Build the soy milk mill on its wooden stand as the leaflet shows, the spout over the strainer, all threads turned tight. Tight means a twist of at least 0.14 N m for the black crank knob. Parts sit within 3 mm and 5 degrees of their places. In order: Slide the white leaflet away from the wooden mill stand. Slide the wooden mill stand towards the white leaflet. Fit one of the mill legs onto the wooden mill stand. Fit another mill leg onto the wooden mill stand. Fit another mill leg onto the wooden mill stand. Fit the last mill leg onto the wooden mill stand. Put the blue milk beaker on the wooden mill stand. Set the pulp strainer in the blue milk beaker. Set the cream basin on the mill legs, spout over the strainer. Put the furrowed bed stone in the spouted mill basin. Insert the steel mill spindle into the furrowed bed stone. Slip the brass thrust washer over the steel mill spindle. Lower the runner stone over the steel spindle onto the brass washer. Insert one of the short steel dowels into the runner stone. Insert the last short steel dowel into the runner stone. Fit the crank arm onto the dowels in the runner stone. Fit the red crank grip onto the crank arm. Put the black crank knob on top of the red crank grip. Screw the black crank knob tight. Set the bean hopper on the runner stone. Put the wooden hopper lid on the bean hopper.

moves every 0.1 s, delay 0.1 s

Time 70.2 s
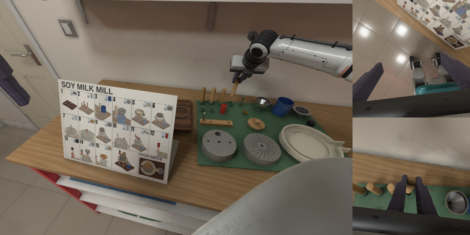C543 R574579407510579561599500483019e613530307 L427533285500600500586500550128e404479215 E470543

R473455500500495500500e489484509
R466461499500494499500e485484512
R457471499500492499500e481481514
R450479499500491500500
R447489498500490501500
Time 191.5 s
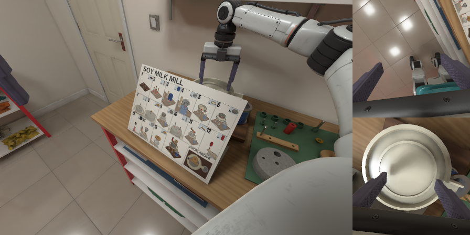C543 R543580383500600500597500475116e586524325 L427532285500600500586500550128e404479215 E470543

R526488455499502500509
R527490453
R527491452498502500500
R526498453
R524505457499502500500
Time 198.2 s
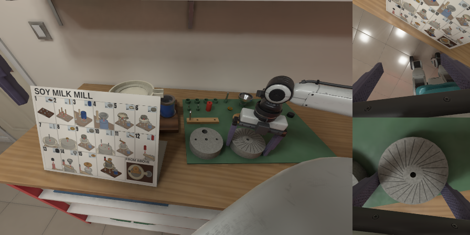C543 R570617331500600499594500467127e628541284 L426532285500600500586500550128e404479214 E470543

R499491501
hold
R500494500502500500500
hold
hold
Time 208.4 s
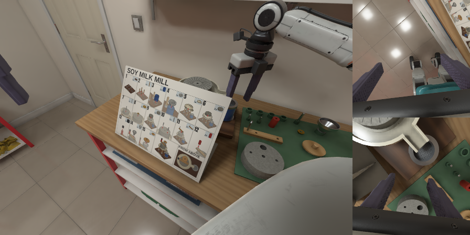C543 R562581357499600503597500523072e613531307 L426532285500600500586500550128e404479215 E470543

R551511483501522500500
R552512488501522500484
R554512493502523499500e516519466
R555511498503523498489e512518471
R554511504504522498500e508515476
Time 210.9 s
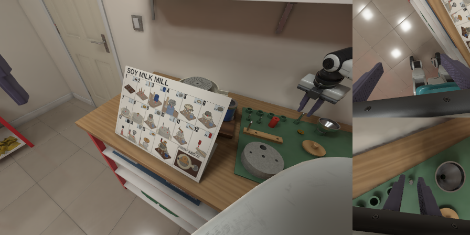C543 R647606370530594517551500414028e628543283 L426532285500600500586500550128e404479215 E470543

R500514500
R500508500
hold
hold
R500499500500500500472
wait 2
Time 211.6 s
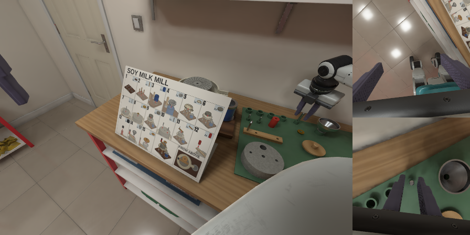C543 R647609370529594517551500414028e628543283 L426532285500600500586500550128e404479215 E470543

hold
hold
hold
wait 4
R501500500
hold
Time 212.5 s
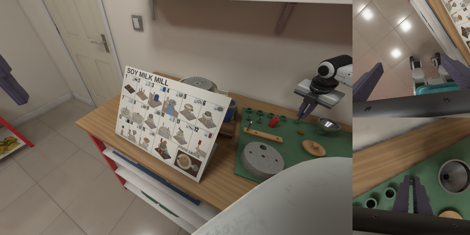C543 R647609370529594517551500414009e628543283 L426532285500600500586500550128e404479215 E470543

hold
hold
R500488500
R497475499
R485471495500496500500
R472475490500491500500e503508490
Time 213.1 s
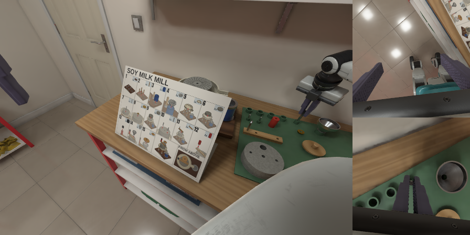C543 R646602370529594518551501414009e628543282 L426532285500600500586500550128e404479215 E470543

R461479487500488500500
R455482486499487500500
R452483487499486500500
R450483489499485501500
R449484491499485501500
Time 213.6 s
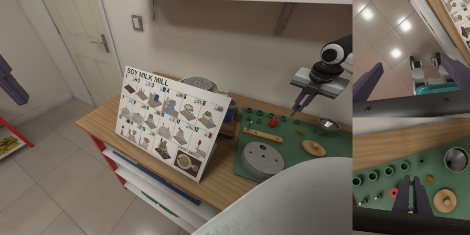C543 R623591363525594525570500429009e630546277 L426532285500600500586500550128e404479215 E470543

R449484493499485500500
R448483496499486500500e495498516
R448483499499486501500
R449482502500485501500
R449482504500485500500
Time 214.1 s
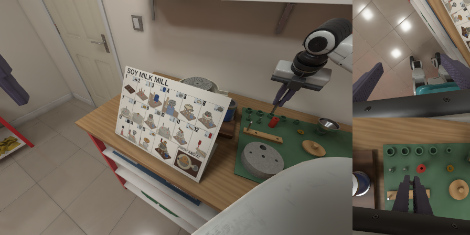C543 R596582361517594530587500450009e627543286 L426532285500600500586500550128e404479215 E470543

R449482507500486500500
R450483510499486501500
R451482513499485501500
R452482515500485501500
R452482517501486500500
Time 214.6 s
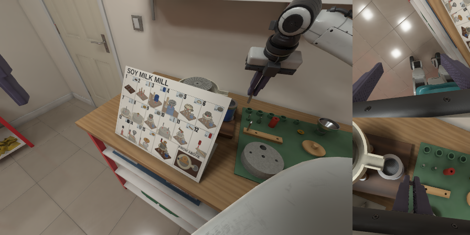C543 R568572366508594533597500476009e618533302 L426532285500600500586500550128e404479215 E470543

R453482520501486500500
R455482523500486501500
R456483525500486501500e471481523
R457484527501485500500
R458485528501485500500
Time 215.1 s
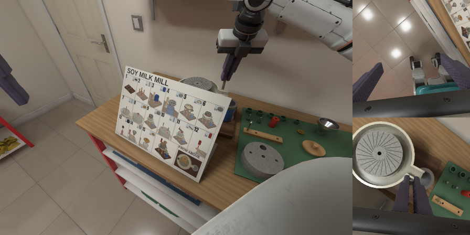C543 R543562377499594533600500502009e601522317 L426532285500600500586500550128e404479215 E470543

R459493529501486501500
R463501529501487501500
R475510522501490500500
R487516513501494500500
R496513505
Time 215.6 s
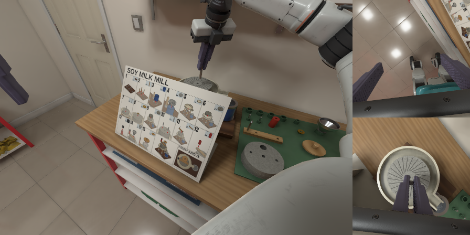C543 R525562391492594532597500525009e587520324 L426532285500600500586500550128e404479215 E470543

hold
R501500500
hold
hold
R500502500
R500505501
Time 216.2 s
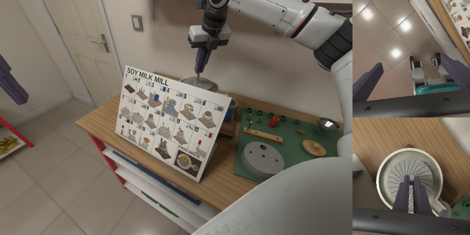C543 R524565392491594533597500526009e587521324 L426532285500600500586500550128e404479215 E470543

R500506501e503499498
R500506501
R500505501
R500505500
R500505500
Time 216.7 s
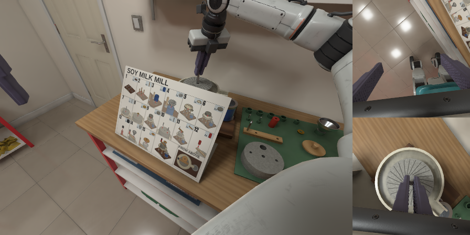C543 R524568392491594533597500526009e588521324 L426532285500600500586500550128e404479215 E470543

R500507500
R500508501
R500506500
R500505500
R500505500
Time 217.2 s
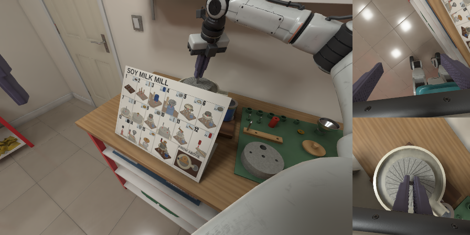C543 R524571392491594533597500526009e588522324 L426532285500600500586500550128e404479215 E470543

R500506500
R500506500
R500506501
R500506501
R500506500
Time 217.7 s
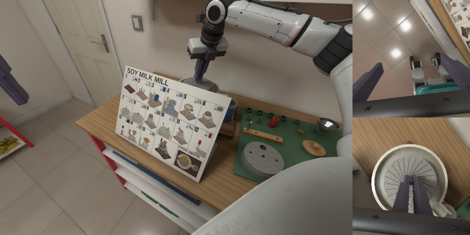C543 R524574392491594533597500526009e589524324 L426532285500600500586500550128e404479215 E470543

R500505500
R500505501
R500505501
R500504500
hold
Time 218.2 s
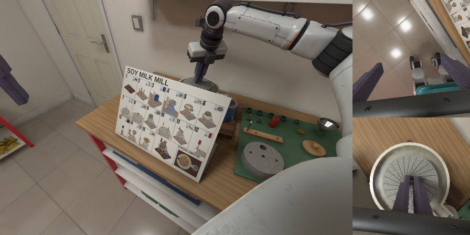C543 R524577392491594533597500526009e589525324 L426532285500600500586500550128e404479215 E470543

hold
R500500501
hold
hold
hold
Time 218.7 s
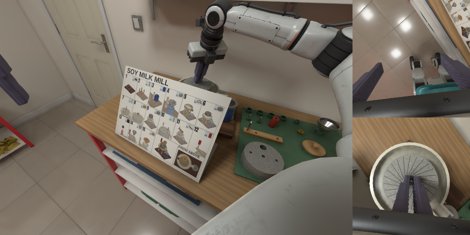C543 R524577392491594533597500526009e589524324 L426532285500600500586500550128e404479215 E470543

R500501500500500500515
hold
hold
hold
hold
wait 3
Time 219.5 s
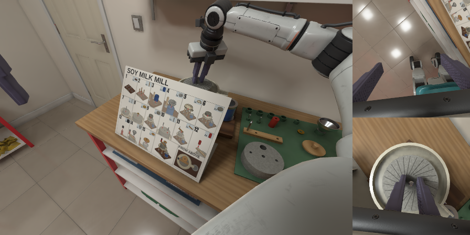C543 R524577392491594533597500526024e589525324 L426532285500600500586500550128e404479215 E470543

R500487500
R501475499
R507472491500503500500
R515477482499506500500
R525489472497509499500
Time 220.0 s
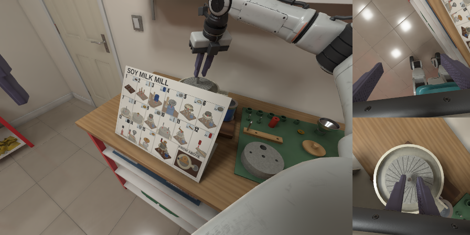C543 R528566388492594533598500522024e591522323 L426532285500600500586500550128e404479215 E470543

R533502465496511499504
R537511464495511499500
R539516465495511500507e532509478
R540518467495512500500
R541518469495512500500
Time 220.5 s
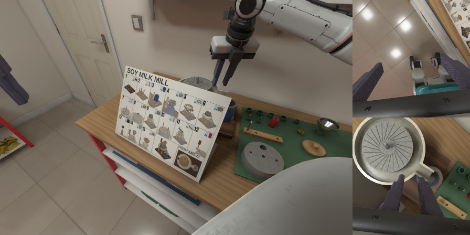C543 R545570372498596528600501503031e605525314 L426532285500600500586500550128e404479215 E470543

R543518471495512500500
R544518473495512500505
R545518476495511500500
R546518478495511500503
R547518481496511500500
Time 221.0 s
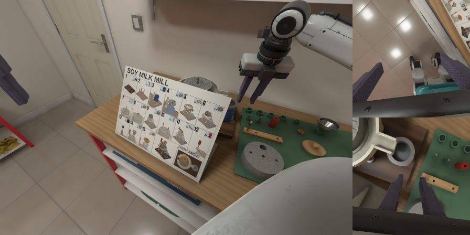C543 R572581356503598519598501479039e623537295 L426532285500600500586500550128e404479215 E470543

R547518484496512501503
R548518487496512501500
R549518489496511501500e510513472
R549517492496511501500e507512477
R549517495496512501500e505509481
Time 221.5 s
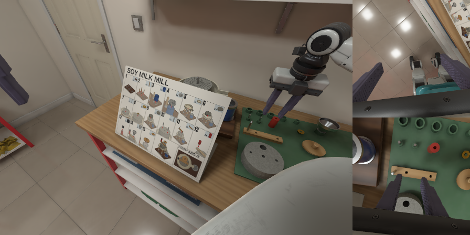C543 R598590349504599511591501458042e630544278 L426532285500600500586500550128e404479215 E470543

R549517498496512501500e503505487
R549517501497511501500e502504490
R550517503497511501500e501502495
R549516505497512501500e500499500
R547516507497511501500e499496507
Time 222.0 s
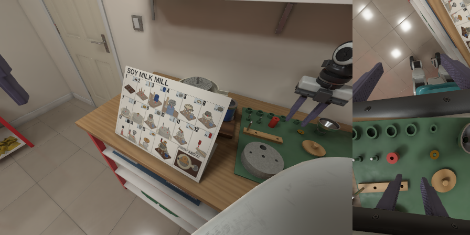C543 R623599350502600504581501441042e631546274 L426532285500600500586500550128e404479215 E470543

R543517509498510501500e497498512
R533518508499508501500e497499511
R521517507500506500500e498497508
R510511503
hold
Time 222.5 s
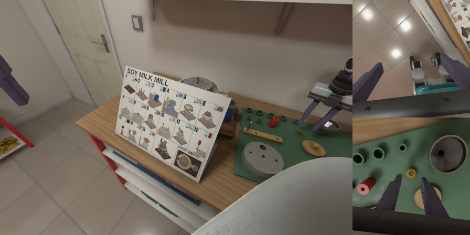C543 R640609353500600500571500429042e629545279 L426532285500600500586500550128e404479215 E470543

hold
R500506501500500500500
R500513502
R500516502
R500516501
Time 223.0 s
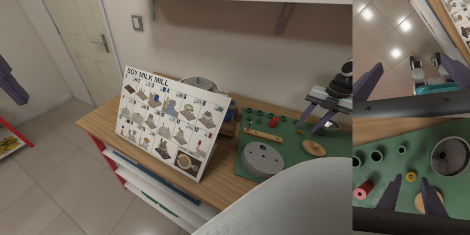C543 R641612354500600500571500429042e629545279 L426532285500600500586500550128e404479215 E470543

R500515500
R499513500
R499507500
R500502500
hold
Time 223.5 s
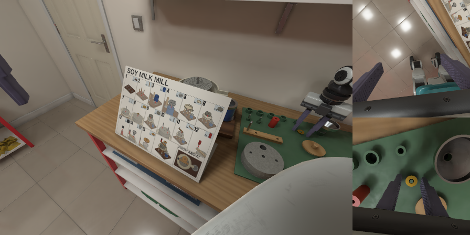C543 R640619354500600500571500429042e629545280 L426532285500600500586500550128e404479215 E470543

R500500500500500500460
R500500500500500500460
R500500500500500500460
R500500500500500500461
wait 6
R497488500500499500500
